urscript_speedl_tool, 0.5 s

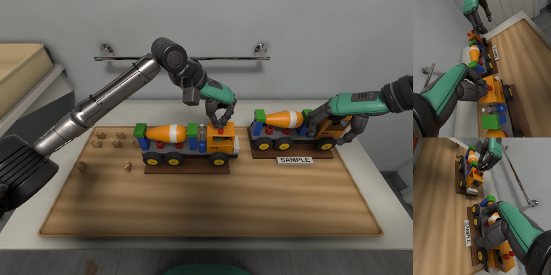R 303 354 303, 1 100 1, -84 0 54, 50, tips 15 14 124, 23 79 125, 6 80 126, -10 40 66, -21 39 60. L 33 361 353, -1 100 0, -96 -1 -27, 0, tips 15 -41 125, 23 -51 125, 6 -51 126, -10 -41 66, -21 -39 60. Base. Head 0 43. Camera 1292, 0 77 64, 100 0 0

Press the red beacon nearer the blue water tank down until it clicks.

speedl(in_tool([0.000, 0.000, 0.000, 0.00, 0.00, 0.00]), a=5) # right
rq_move(122) # right
set_thumb([0.000, 0.000, 0.000]) # right
set_index([0.000, 0.000, 0.000]) # right
set_middle([0.000, 0.000, 0.000]) # right
set_ring([0.000, 0.000, 0.000]) # right
set_little([0.000, 0.000, 0.000]) # right
speedl(in_tool([0.000, -0.002, 0.026, 0.00, 0.00, 0.00]), a=5) # left
rq_move(255) # left
set_thumb([-0.001, 0.000, 0.001]) # left
set_index([0.001, 0.001, 0.000]) # left
set_middle([-0.001, 0.002, 0.001]) # left
set_ring([0.000, 0.001, -0.010]) # left
set_little([0.001, -0.001, -0.010]) # left
set_base([0.000, 0.000, 0.000])
set_head([0.00, 0.00])
